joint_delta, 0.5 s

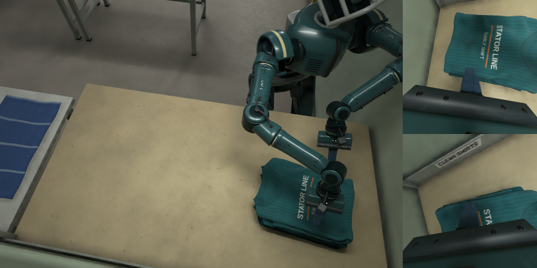R joints 91 39 -87 71 -115 75 73, 667 -305 979, 47 -18 -86, -58 -80 -15, 0. L joints 119 -13 -118 84 -97 57 62, 498 -147 984, 60 -11 -79, -55 -77 -32, 0. Torso joints 364. Base. Camera 708 -744 1934, -45 16 -88, 32 95 1

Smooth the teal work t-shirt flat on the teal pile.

R477414476425466446542500 L437518478472442512473500 T501 B500500500
